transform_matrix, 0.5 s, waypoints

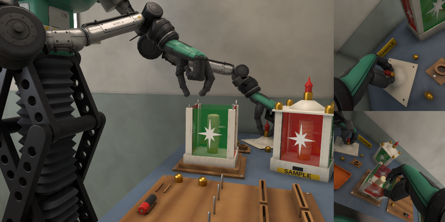R 374 78 991, 7 0 -100, 100 -1 7, 25, tips 15 26 124, 24 67 125, 6 67 125, -10 41 66, -22 40 59. L 566 353 843, -1 -1 -100, -98 19 1, 12, tips 14 -32 125, 23 -59 125, 6 -60 126, -10 -43 56, -22 -42 51. Base. Camera 523 -604 1028, -31 94 -13, 95 31 0
right matrix: 0.007 0.997 0.073 0.374 1.000 -0.007 -0.001 0.078 0.000 0.073 -0.997 0.991; gripper: 0.025; thumb: 0.015 0.026 0.124; index: 0.024 0.067 0.125; middle: 0.006 0.067 0.125; ring: -0.010 0.041 0.066; little: -0.022 0.040 0.059
left matrix: -0.185 -0.983 -0.013 0.566 -0.983 0.185 -0.005 0.353 0.007 0.012 -1.000 0.843; gripper: 0.012; thumb: 0.014 -0.032 0.125; index: 0.023 -0.059 0.125; middle: 0.006 -0.060 0.126; ring: -0.010 -0.043 0.056; little: -0.022 -0.042 0.051
base: 0.000 0.000 0.000

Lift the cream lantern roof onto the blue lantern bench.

right matrix: 0.007 0.997 0.073 0.370 1.000 -0.007 -0.001 0.079 0.000 0.073 -0.997 0.947; thumb: 0.016 0.027 0.124; little: -0.022 0.040 0.058
left matrix: -0.185 -0.983 -0.014 0.565 -0.983 0.185 -0.005 0.353 0.008 0.012 -1.000 0.843; gripper: 0.021; thumb: 0.015 -0.027 0.125; index: 0.023 -0.064 0.125; middle: 0.006 -0.064 0.126; ring: -0.010 -0.044 0.055; little: -0.021 -0.041 0.051
